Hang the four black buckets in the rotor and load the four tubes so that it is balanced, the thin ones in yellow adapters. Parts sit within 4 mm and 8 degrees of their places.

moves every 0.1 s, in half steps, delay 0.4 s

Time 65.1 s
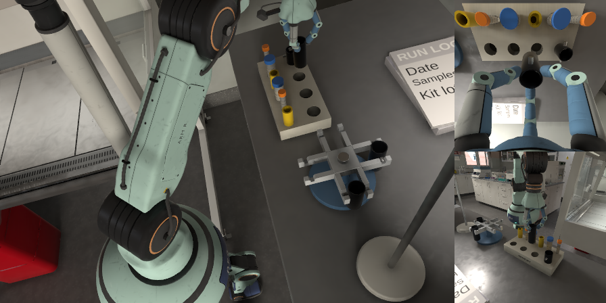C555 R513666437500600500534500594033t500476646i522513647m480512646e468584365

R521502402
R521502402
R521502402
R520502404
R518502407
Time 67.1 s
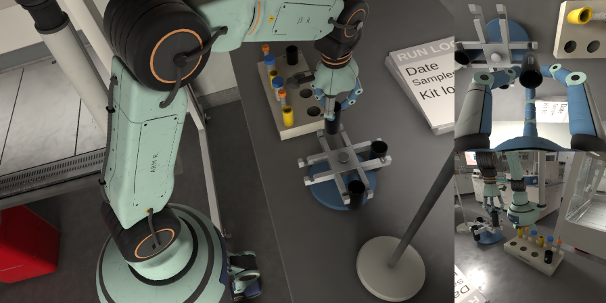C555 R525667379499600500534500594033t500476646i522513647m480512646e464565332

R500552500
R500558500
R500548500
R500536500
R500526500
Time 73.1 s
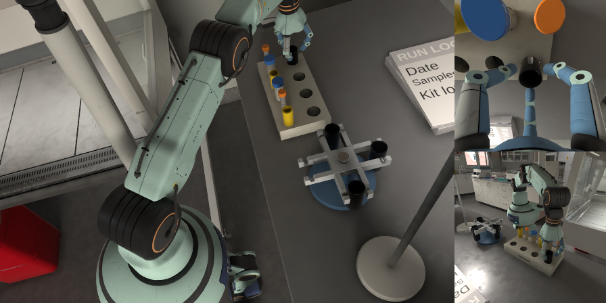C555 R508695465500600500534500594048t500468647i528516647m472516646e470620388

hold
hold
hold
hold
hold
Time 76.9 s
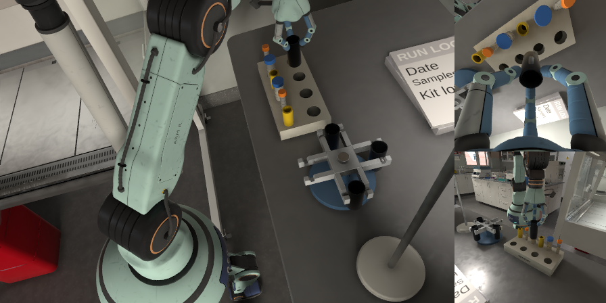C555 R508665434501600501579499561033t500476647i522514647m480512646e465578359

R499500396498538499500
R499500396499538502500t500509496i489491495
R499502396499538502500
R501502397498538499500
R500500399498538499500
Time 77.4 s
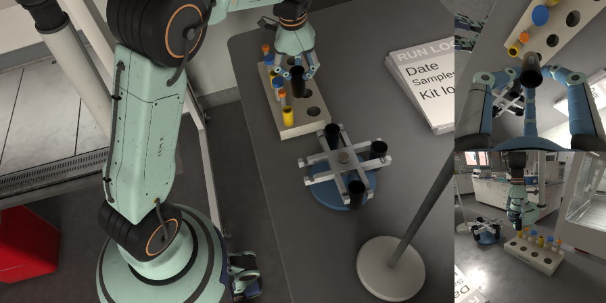C555 R508666408501600501595499532033t500476647i522514647m480512646e461567343

R498500398497536501500
R499500396497536501500
R498500403500536500500
R499500420500530500500
R501500445497520501500
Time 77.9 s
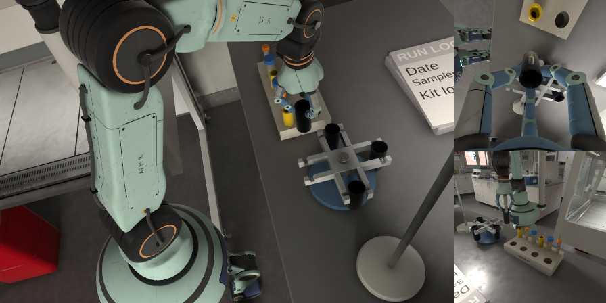C555 R508666379500600501600500496033t500476647i522513647m480512646e453559327

R501500470497510501500
R500500489498504499500
R500500500
hold
hold
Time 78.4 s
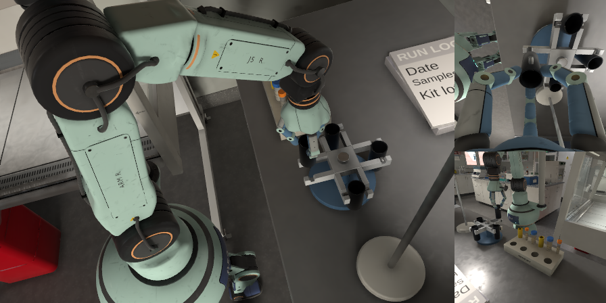C555 R508666355500600501594500466033t500476647i522513647m480512646e446556317

R500504500
R498512499
R498518499
R500520500
R500528500
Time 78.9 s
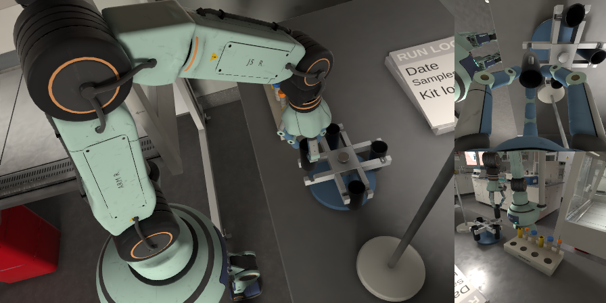C555 R508667354500600500594500465033t500476647i522513647m480512646e446556317

R500540500
R500552500
R500558500
R500550500
R498538499
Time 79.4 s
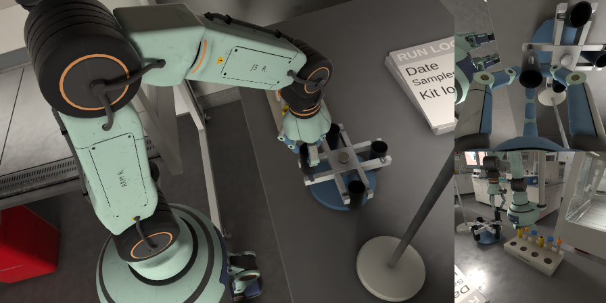C555 R508672354500600500594500465033t500476647i522513647m480512646e448557318

R500526500
R500520500
R498512499
hold
hold
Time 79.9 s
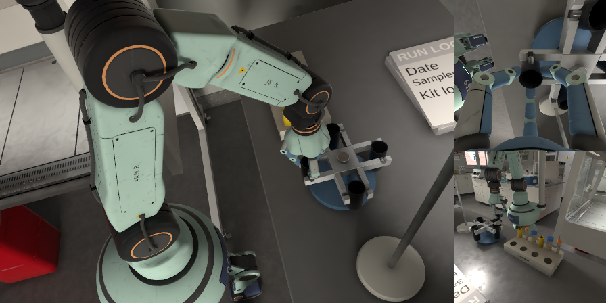C555 R508686354500600500594500465033t500476647i522513647m480512646e457560323

hold
R502498501t500508497i491493496m509495496
R502496501t500503499i496497499m504498499
R500482500t500499500i501500500m499500500
R499464502500498500500t500497500i502501500m497501500
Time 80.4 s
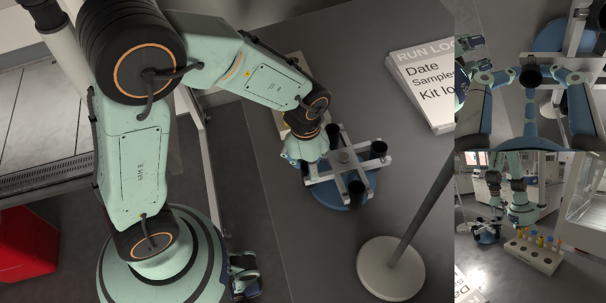C555 R507689354500600500594500465033t500476647i522513647m480512646e459561324

R496454514500494500500t500496500i504502500m496502500
R495452531500488500500t500495500m495503500
R491470558499484502500i502501500
R488492580499482502500
R486504595500480500500
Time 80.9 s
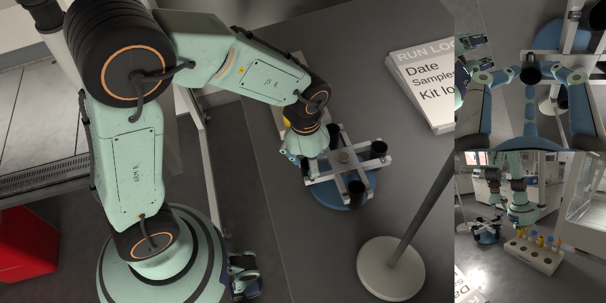C555 R508683355500600500594500467037t500474647i524514647m478513646e456559322

R482508602502478501500
R481508604502478501500
R482508602502478501500
R482508602502478501500
R484506603502478501500
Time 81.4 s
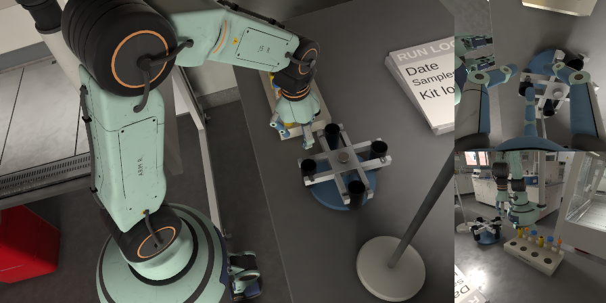C555 R504678374500600499598500483046t500469647i527515647m473515647e455560327

R484506603502478501500
R483508604503478499500
R484508598503478499500
R485506592500480500500
R487504571500486500500
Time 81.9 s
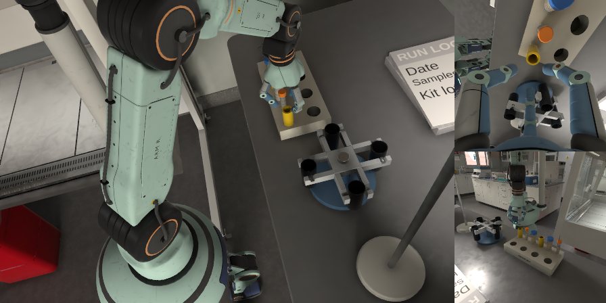C555 R499681406500600499600500506046t500469647i527515647m473515647e460568346

R492504547502490501500
R495502522
R500500504
hold
hold
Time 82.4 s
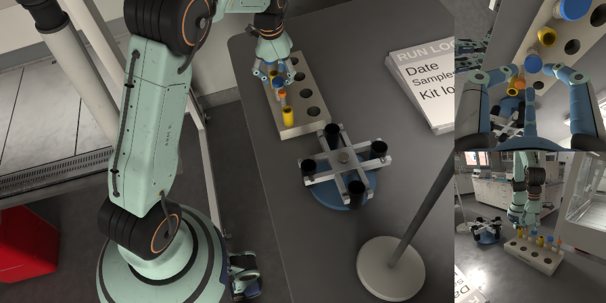C555 R495682426500600499598500521046t500469647i527515647m473515647e461575358

R501516498
R501530498
R501532498
R500528500
R500516500
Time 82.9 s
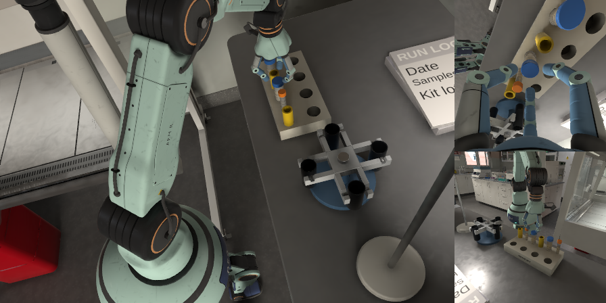C555 R495682428500600500597500522046t500469647i527515647m473515647e461577360

hold
hold
Rt500506500i495497500m504498500
hold
Rt500506500i495497500m504497500
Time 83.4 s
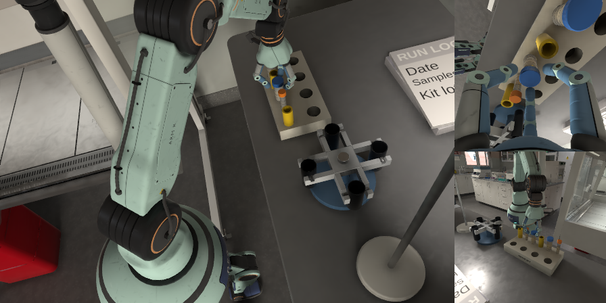C555 R495689428500600500597500522046t500469647i527515647m473515647e463579362

Rt500506500i495497500m504497500
Rt500506500i495497500m504497500
Rt500501499i499499499m504498500
Rt500503498i496497498m502499499
Rt500507497i492495496m506497497
Rt500510497i488493495m509495496
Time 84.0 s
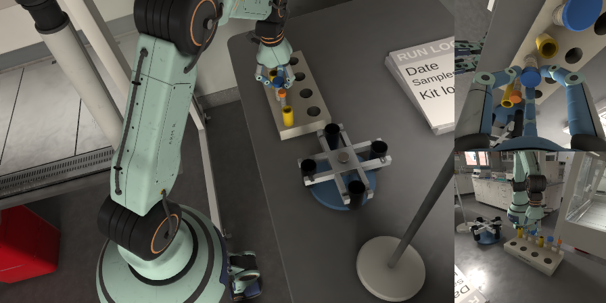C555 R495689428500600500597500522032t500477647i521512647m478512647e463579362

Rt500508498i490494496m508496497
R500496500
R500480500t500507497i491493496
R500458500
R500432500
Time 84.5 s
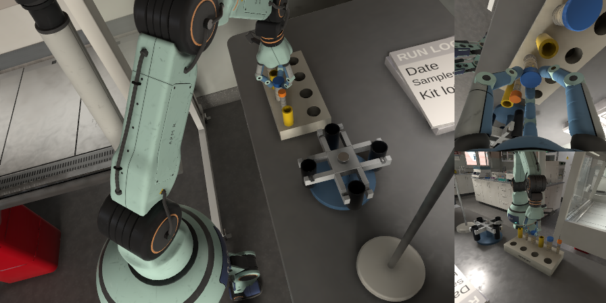C555 R495689428500600500597500522030t500478647i520513647m480512646e463579362

R500408500
R502398496t500508497i489492495m509494496
R504398491t500509496m511494495
R508406482t500510496i488491494
R511422472
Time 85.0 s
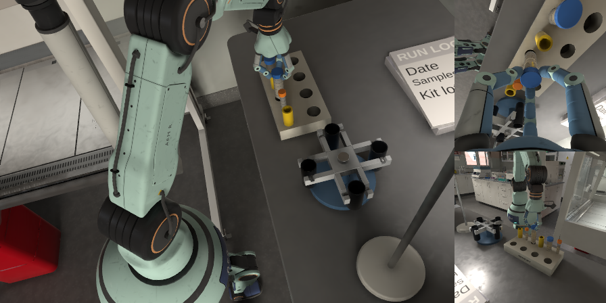C555 R495678428500600500597500522030t500478647i520512647m480512646e461576359

R516458459
R523486445
R532500425
R537504409
R538506401t500509497i489492495m509494496
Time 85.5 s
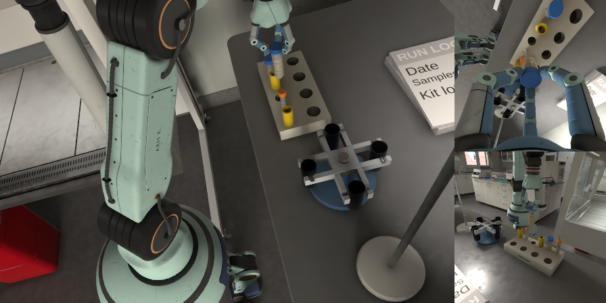C555 R497653423500600500597500522029t500479647i520512647m480512646e457568350

R539506399t500510496i488491494m511494495
R540506402
R540504402
R540504402m510494495
R540504402
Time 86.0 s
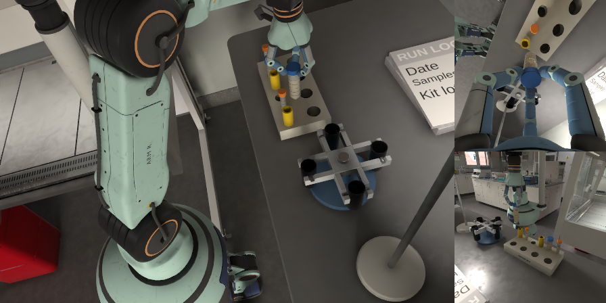C555 R507654397500600501597500522029t500479647i520512647m480511646e455561334

R540506402
R540506402
R540504402
R540504402
R539506405
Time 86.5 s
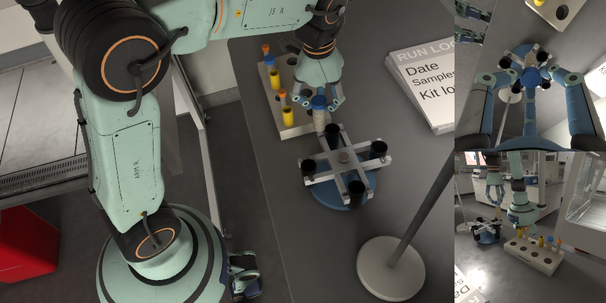C555 R518655372499600501597500522029t500478647i520512647m480511646e454559325

R536506411
R529504432
R521502454
R510500478t500508497i490493496m508495497
Rt500507497i491493496m506496497
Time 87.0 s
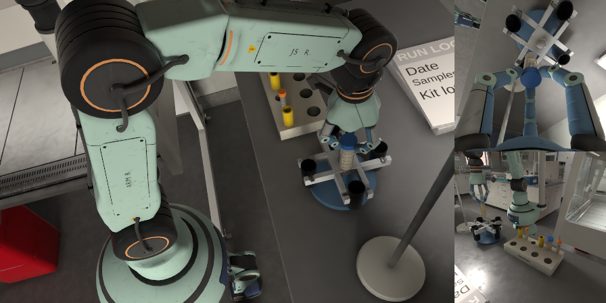C555 R529657345499600501597501522029t500478647i520512647m480511646e454558318

hold
hold
R500506500501500498500
R498514499503500499500
R498520499
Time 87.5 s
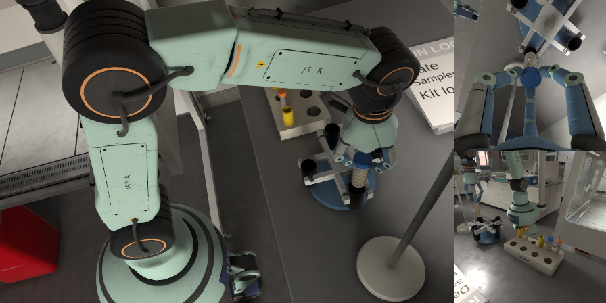C555 R532657337500600500597500522030t500478647i520512647m480511646e456559316

R500526500
R500536500
R500548500
R500558500
R500562500
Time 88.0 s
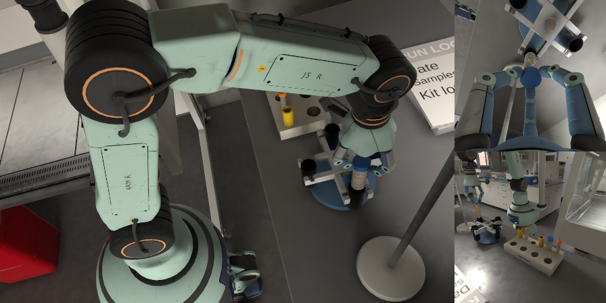C555 R532661337500600501597500522030t500478647i520512647m480511646e457559316

R500552500
R500538500t500509497i489492495m508494497
R500526500t500510496i488491494m510494496
R498522499t500507497i491493496m507496497
R500512500
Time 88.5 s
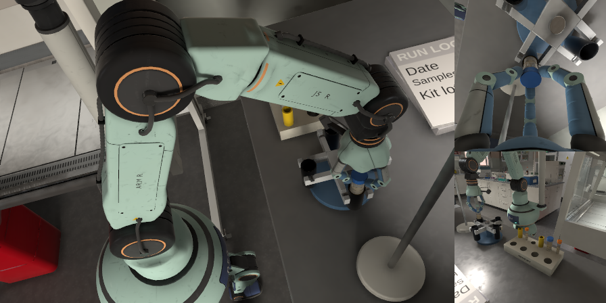C555 R532675337500600501597500522030t500478647i520512647m480511646e463562318

hold
hold
hold
Rt500504499i496497498m503498499
R500494500t500500501i499500500m501500500
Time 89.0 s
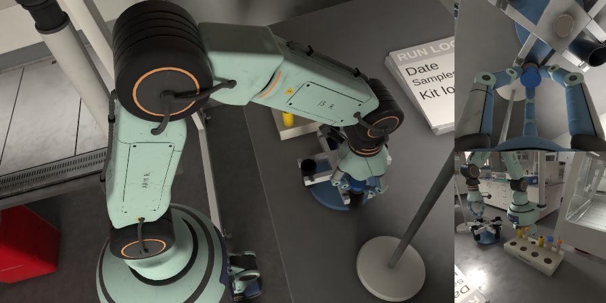C555 R532681337500600501597500522030t500478647i520512647m480511646e467564319

R500480500t500498500i502501500m498501500
R499464502t500496500i503502500m496502500
R493450515t500492499i506503499m493504500
R487444534m495503500
R479462561500502500500t500497499m498502500
R471488583i501500500
R468504595499502502500
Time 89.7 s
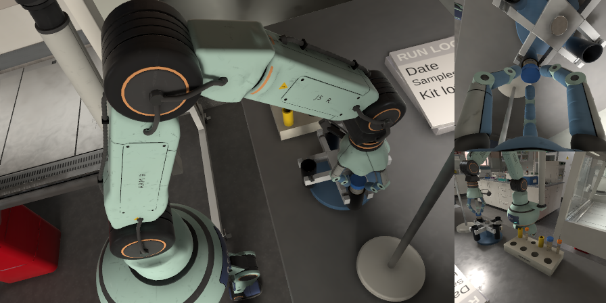C555 R532675337500600501597500522036t500474647i523514647m477513646e464562318

R466510599
R466514599502502501500
R465514596503504499500
R465514596
R466512599502502501500
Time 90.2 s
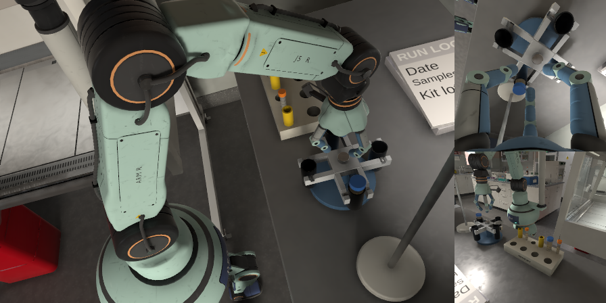C555 R525669357500600500598500521045t500470646i527515646m474515646e459561322

R466514599
R467514597500502500500
R467512597500504500500
R464512598
R464514598502502501500
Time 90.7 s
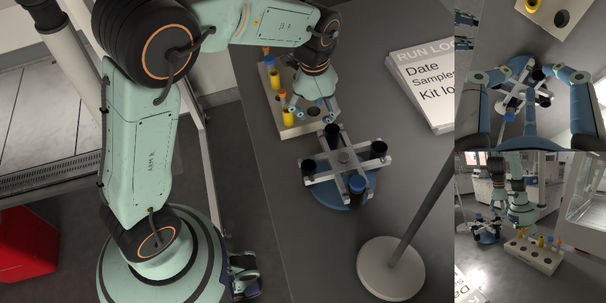C555 R515673385500600500598500518045t500470646i527515646m474515646e461563332

R466514599502502501500
R467514597502502501500
R467514597502502501500
R466514599
R466514599501502498500
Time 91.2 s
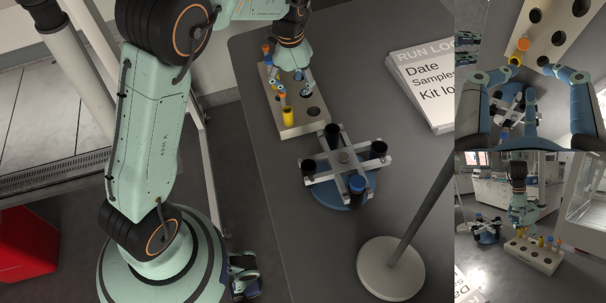C555 R504677415500600500599500515045t500470646i527515646m474515646e463572351

R465512596501504498500
R468512589
R476510568
R485506544
R492502523502500501500
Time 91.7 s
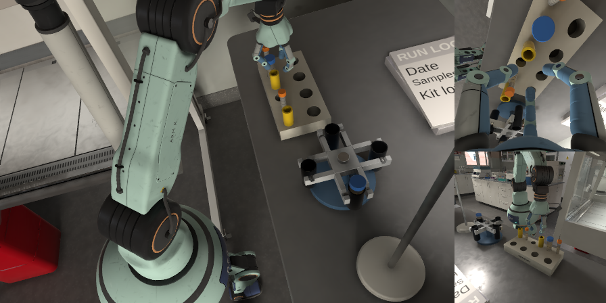C555 R494681442501600499599500513045t500470646i527515646m474515646e462584369

hold
hold
hold
R501516498
R499530497
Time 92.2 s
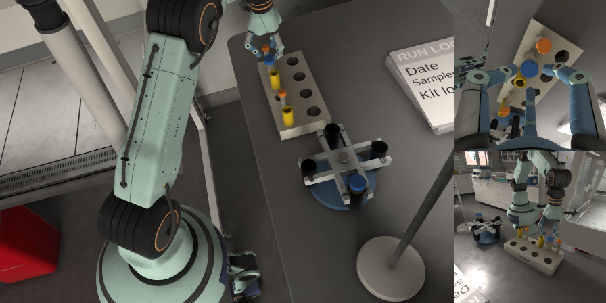C555 R490682453500600500599500512045t500470646i527515646m474515646e461591376

R500532500
R500526500
R500514500
R501504498
hold
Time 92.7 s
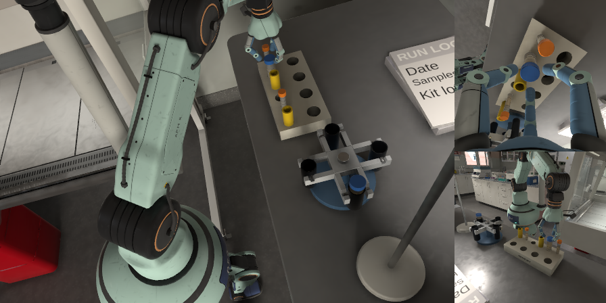C555 R490686452500600500599500513045t500470646i527515646m474515646e461592377

R500500500
Rt500504500i496498500m504498500
hold
Rt500504500i496498500m504498500
Rt500504500i496498500m504498500
Rt500504500i496498500m504498500
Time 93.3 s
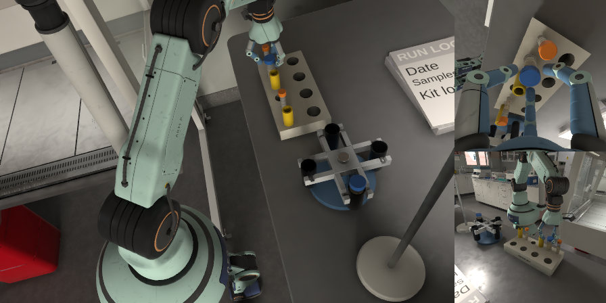C555 R490689452500600500599500513045t500470646i527515646m474515646e461593377

Rt500504500i496498500m504497500
Rt500499500i500499500m501499500
Rt500502499i496497498m503498498
Rt500506497i492495496m508495496
Rt500509496i488494494m510494495
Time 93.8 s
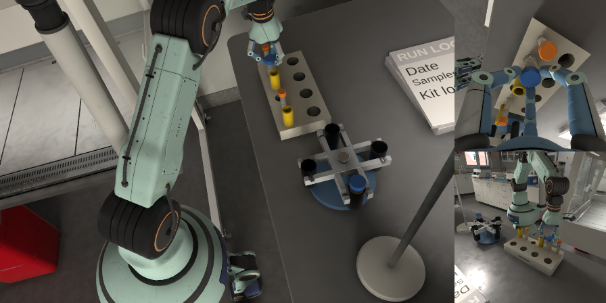C555 R490689452500600500599500513032t500476646i521512647m479512647e461593377

R500496500t500509497i489494496
R500480500
R500458500
R500428500
R501404498i490494495
